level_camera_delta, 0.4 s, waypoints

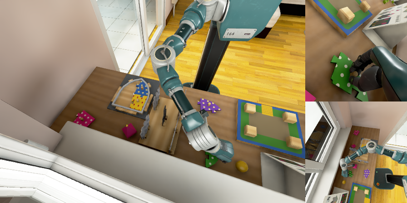R 240 645 151, 0 100 -1, 99 0 -13, 5, tips 16 36 125, 24 56 126, 6 56 126, -10 40 62, -21 40 57. Base. Camera 669, -4 84 54, 100 5 0

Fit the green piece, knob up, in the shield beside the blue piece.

R499481500500503500495t500510497i499496498m500494497r500500496l500501497 B500500500
